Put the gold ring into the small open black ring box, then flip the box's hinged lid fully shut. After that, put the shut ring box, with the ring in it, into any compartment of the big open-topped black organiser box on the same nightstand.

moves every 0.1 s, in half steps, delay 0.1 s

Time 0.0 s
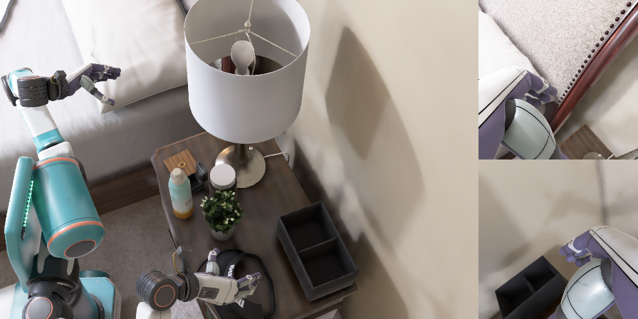C559 R504819369537557574586510450093t515490622i521603619m504605623r487605619l472601598e446844287 L418813496587549492496491400093t515510622i521397619m504395623r487394619l472399598e339845520

hold
R497494500 L497494500e490494494
R496480499e508498512 L496484499e475482487
R494464500e511492517 L493470499e463466482
R497456500500500497500e507482519 L496458499501500498500e461452481
R496446499e506472521 L497448500e464442480
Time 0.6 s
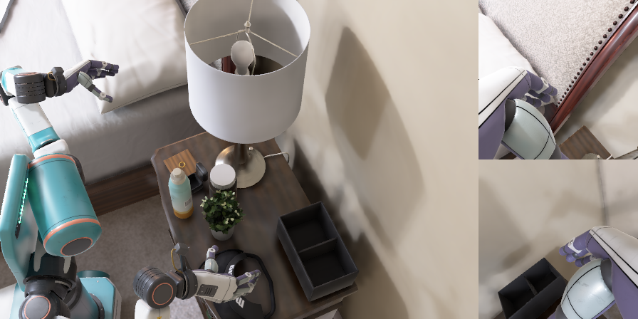C559 R503813369537557574586509450093t515490622i521603619m504605623r487605619l472601598e447843289 L417808496587548492496491400093t515510622i521397619m504395623r487394619l472399598e335841518

R498450499e505470519 L497450500e470442483
R500458500e501470514 L500456500e476448488
R499466502e497474510 L500466500498500499500e482458493
R500466500e497474510 L500466500e483458496
R500462500e497470510 L498462499e483452496
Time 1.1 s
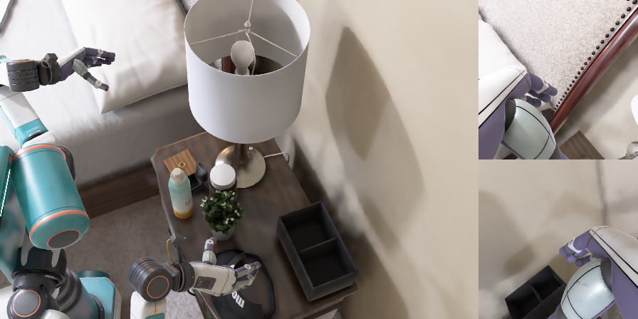C559 R502801369537557573586508450093t515490622i521603619m504605623r487605619l472601598e448835293 L417796496587548492496491400093t515510622i521397619m504395623r487394619l472399598e327826514

R500460500e498468512 L500460500e482446493
R501460498e498468512 L500458500e482446493
R502462501e498470514 L502458501e482446493
R502460501e500470516 L503458500e484444492
R503466500500500503500e501476517 L503464500e484448492
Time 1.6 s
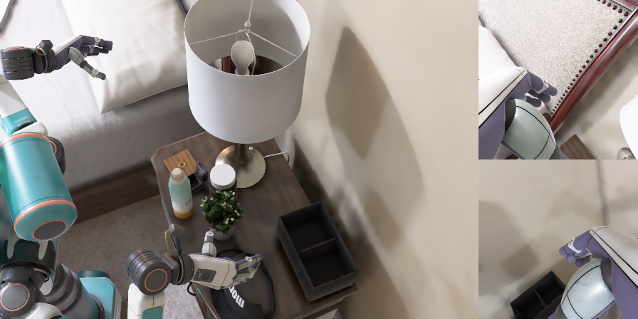C559 R503790369537557573586508450093t515490622i521603619m504605623r487605619l472601598e447827297 L417784496588548492496491400093t515510622i521397619m504395623r487394619l472399598e322811512

R503478500e500486516 L503476500502500501500e482456493
R503492500e503500513 L503490500500500503500e487474494
Re504506508 Le494492495
hold
hold
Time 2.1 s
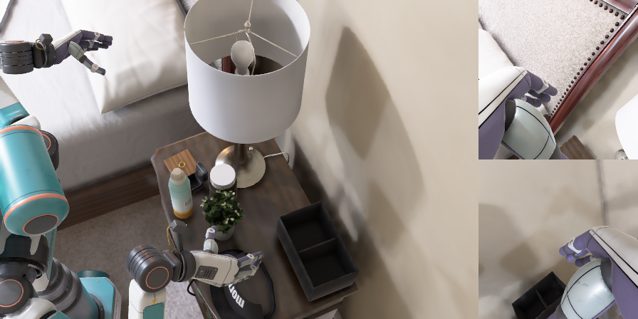C559 R504787369536557574586510450093t515490622i521603619m504605623r487605619l472601598e448824300 L418781496587549492496491400093t515510622i521397619m504395623r487394619l472399598e318802510

hold
hold
Li499500500m500504501r500501500
Li497500500m500521500r500515503l500505503
Li496500500m501551487r500544498l502527507
Li496500500m502558471r503565474l506553497
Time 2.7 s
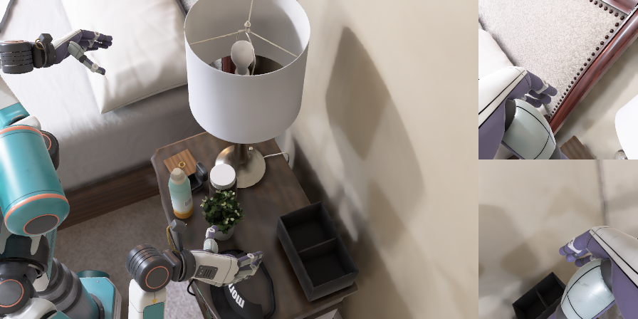C559 R504787369536557574586510450093t515490622i521603619m504605623r487605619l472601598e448824300 L418780496587549492497491400093t515510622i520397619m504402624r487398620l472399599e318802510

Li497500500m502542470r504555459l509559476
Lr503529466l507539470
Lm501506491r502509480l504516477
Lm500504493r500501494l502504491
Lm500503494r500501495l502501497
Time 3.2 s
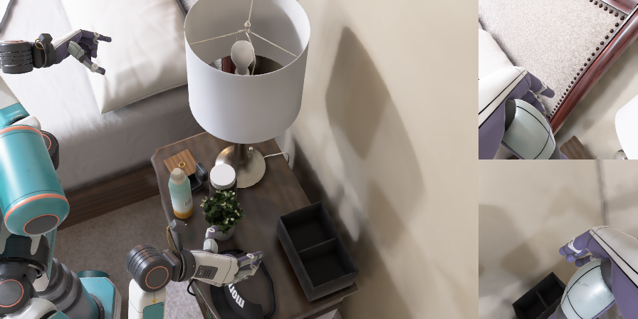C559 R504787369536557574586510450093t515490622i521603619m504605623r487605619l472601598e448824300 L418780496587549492497491400066t515510622i516397619m506461593r491468583l480465578e318802510

Rr500499500 Ll501501498
Ri501500500m501500500r500485503l500495503 Ll502501498
Ri502500500r500456498l502473507 Ll502501497
Ri502500500m502500500r503435474l506447497
Rr504445459l509441476
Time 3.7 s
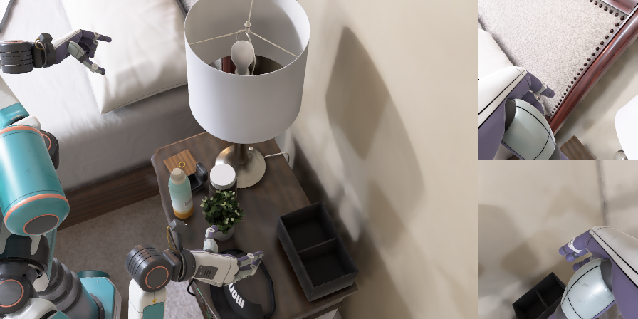C559 R504787369536557574586510450093t515490622i522603619m505605623r487587622l472593603e448824300 L418780496587549492496491400064t515510622i516397619m506464587r491468578l481467573e318802510

Rr503471466l507461470 Ll501500498
Rr502491480l504484477 Ll501500499
Rr500498493l502496491
Rr500499495l502499497 L500500503t500498500i500501500
Rr500500498l501499498 L508512509502502504500t500495500i500504501
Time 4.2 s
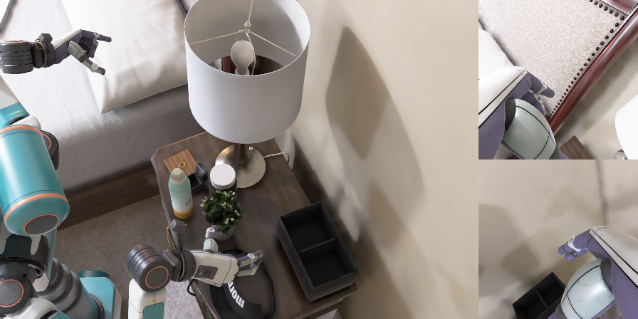C559 R504787369536557574586510450093t515490622i523603619m506605623r491532581l480534576e448824300 L418780496587549492496491400064t515510622i516397619m506464587r491468578l481468571e318802510

Rr500500498l502499498 L517526520505506509500t500492500i500507502
Rl502499497 L529542534509510518500t500490500i499509503
L535556545512514523500t500490499i499510502
L541566550512514526500t500489494i499511495
Rl501500498 L544572553514514527500t500489488i500511489
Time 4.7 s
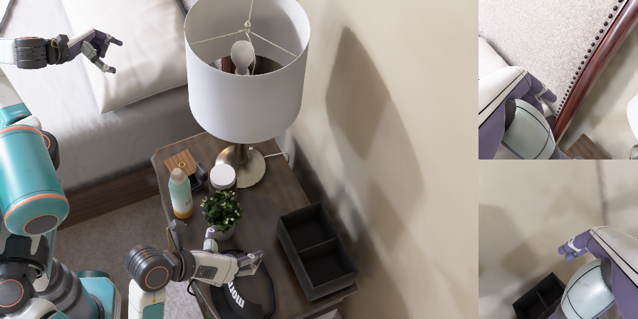C559 R504787369536557574586510450093t515490622i523603619m506605623r491532578l481533572e448824300 L424790503580560490490496401048t515499622i515407621m506464587r491468578l481468571e322806514

L546574551514516527500t500491487i501510484
Rl501500499 L543574549515518526500t501491490i502509488
L541576547518518525500t501491493i502510494
L542580546518518525500t501490495i501509498
L543582542516520524500t501496498i501503500
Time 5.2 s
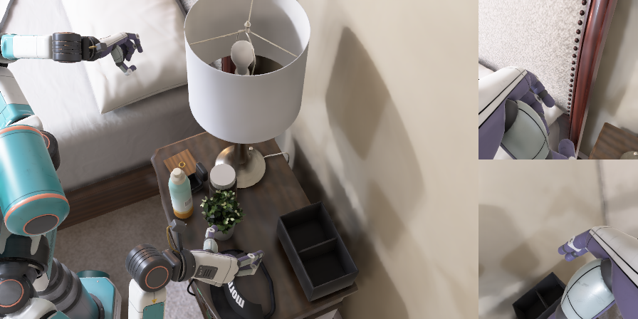C559 R503787369536557574586510450093t515490622i523603619m506605623r491532578l481532571e448824300 L435811517560579488473506404023t516482607i516424606m506464587r491468578l481468571e326808518

L542582540518520523500t501496499i501503500
L540586536517522520500t501497500i501504499m500500499r500500499l501500499
L541588529519524518500t500499500i500501500m500499500l501500500
L542590522518524515500i500501500
L541590516517524511500t500500499i499499500m500500501
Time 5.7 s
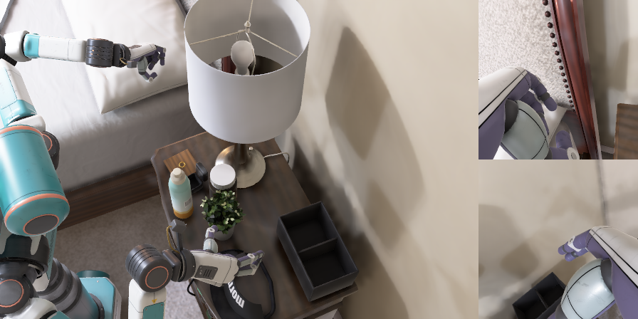C559 R503787369537557574586510450093t515490622i523603619m506605623r491532578l481532571e448824300 L446835527540591492452513413013t517475604i518430605m506464586r491468578l481468570e334807522

L540592505516526508500t500499500
L541592495515526504500t500499500e539518519
L539590481513522500500
L535588467511518499500
L528584451508514499500
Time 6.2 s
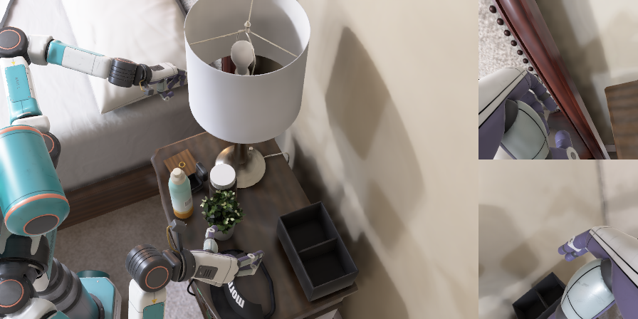C559 R504787369536557574586510450093t515490622i523603619m506605623r491532578l481532571e448824300 L458861527532595497432521429013t517475604i517429605m506464587r491468578l481468571e344810527

L523578441507508501500
L512572432506504502500
L503568424505500507500
L494562420505496509500
L488556417505494512500
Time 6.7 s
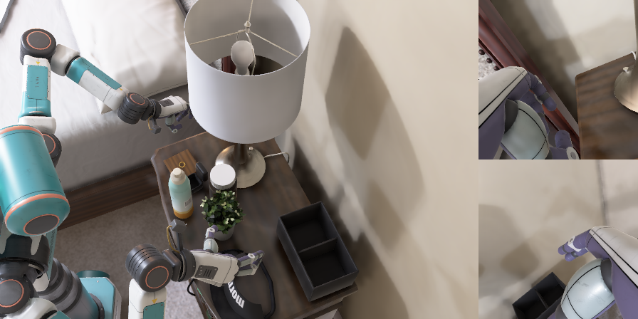C559 R503787369536557574586510450093t515490622i523603619m506605623r491532578l481532571e448824300 L462882510530595501427523436013t517475604i517429605m506464587r491468578l481468571e360817531

L483548421504492514500
L479542428504492514500
L481532445504494511500
L485520462504496508500
L491510479
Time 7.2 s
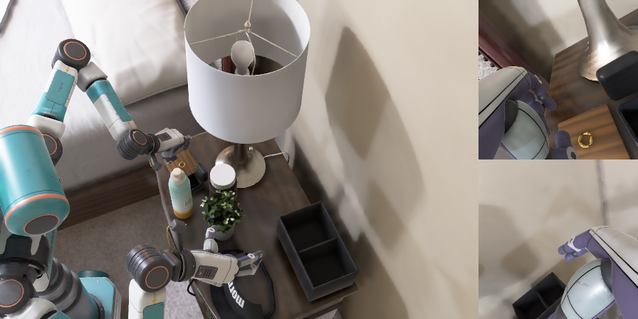C559 R504787369536557574586510450093t515490622i523603619m506605623r491532578l481532571e448824300 L458895491519598507429518432013t517475604i517429605m506464587r491468578l481468571e380829532

hold
hold
hold
hold
L503510503495502503500
L506520505486504507500
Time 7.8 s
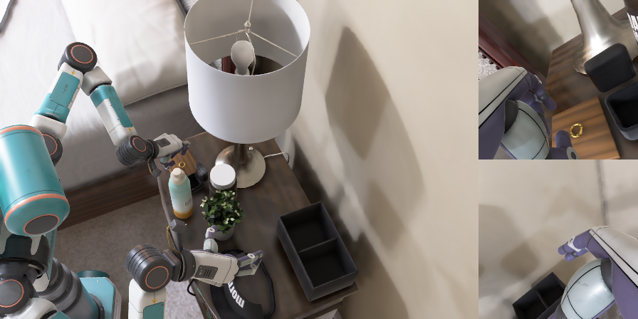C559 R504787369536557574586510450093t515490622i523603619m506605623r491532578l481532571e448824300 L456896488517598508429518432013t517475604i517429605m506464587r491468578l481468571e383831532

L506528505482506509500
L506532508481506507500
L505532507486504507500
L503530503492502504500
L500526500
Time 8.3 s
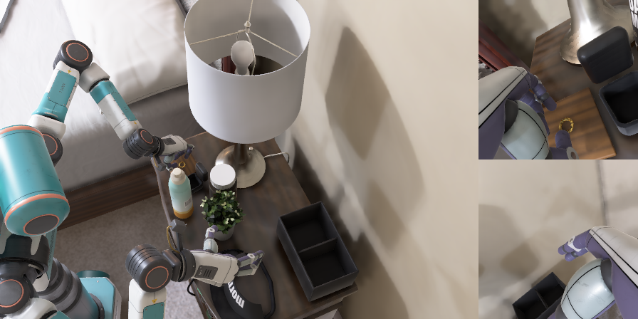C559 R503787369536557574586510450093t515490622i523603619m506605623r491532578l481532571e448824300 L458904489510599493425503433013t517475604i517429605m506464587r491468578l481468571e381829532

L498520499
L498510499
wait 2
Lt501497500i500503500
Lt501495500i501504500
hold
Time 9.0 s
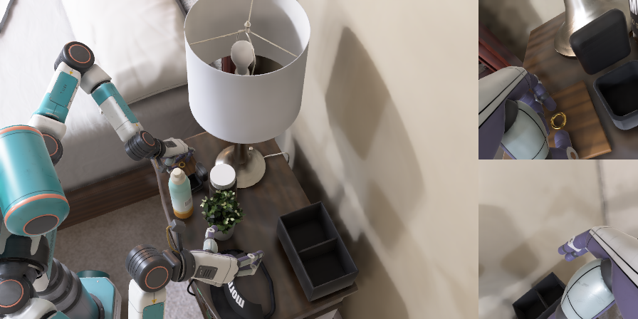C559 R503787369536557574586510450093t515490622i523603619m506605623r491532578l481532571e448824300 L458908489510599492425502434013t517475603i517430605m506464587r491468578l481468571e381830532

Li500504500
Li500504500
Lt500499501i500504500
Lt500498501i501504500
Lt500497501i501504500
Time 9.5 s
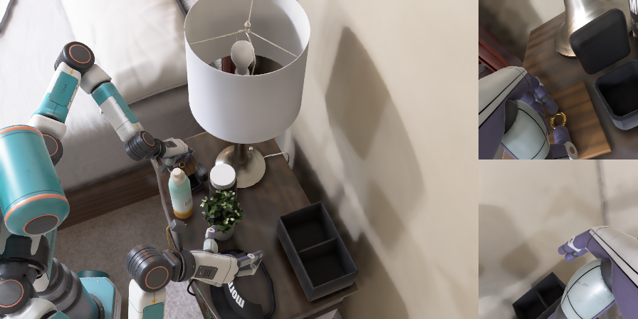C559 R503787369536557574586510450093t515490622i523603619m506605623r491532578l481532571e448824300 L458908489510599492425502434005t518470603i518436604m506464587r491468578l481468571e381830532

Lt500497501i501504500
Lt500497501i500505499
Lt500501500i500501499
Lt500498499i500503498m500501498r500501498l501500499
Lt501496498i501504497m500502496r500501496l502501496
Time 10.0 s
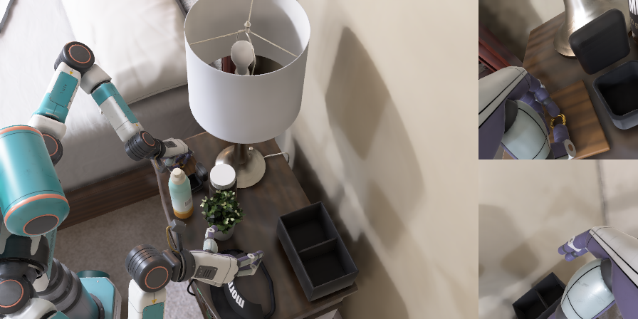C559 R503787369536557574586510450093t515490622i523603619m506605623r491532578l481532571e448824300 L458908489510599492425502434001t518468604i519440604m506464587r491468578l481468571e381830532

Lt500494498i501505497m500502496
Li501507497m500502496r500501496l502501496
Lt500495498m500502496r500501496l502500496
Li501508496m500502496r500501496l502500496
L499496502m500501496r500501496l501500496
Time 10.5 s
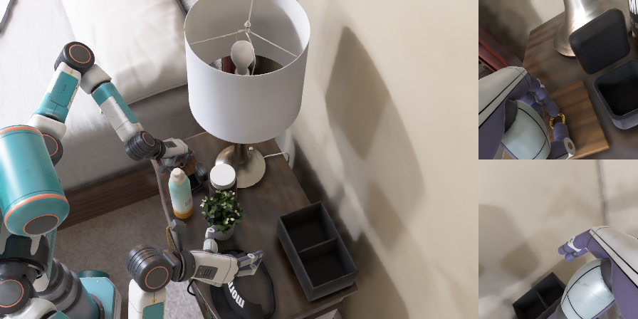C559 R503787369536557574586510450093t515490622i523603619m506605623r491532578l481532571e448824300 L458908489510599492425502434000t518466604i518439604m506467582r491470573l483469565e381830532

L499480502t500495497m500501496r500501496l501501496
L503466503500504497500m500501496r500501496l500500497
L506460505502508491500m500501496r500501496l500500497
L518454515504514483500m500501496r500500496
L537442528504522480500m500500497r500500496l500499498
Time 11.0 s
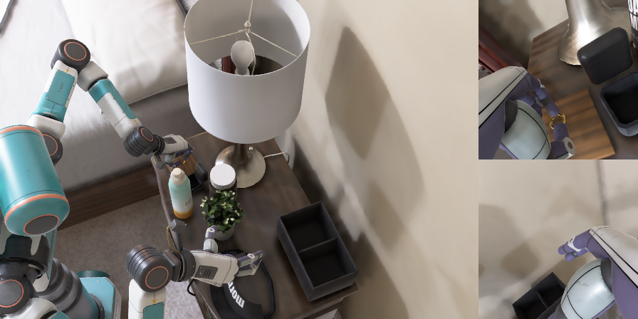C559 R503787369536557574586510450093t515490622i523603619m506605623r491532578l481532571e448824300 L459902490512599492423504436000t518466604i518439604m507469575r492471568l483470559e378828532

L546432526504526477500
L549426510503524474500m500499498r500500497
L538442480503516471500
L515476445504506467500
L496510424504500467500t499495497m500499498r500500498l501500501
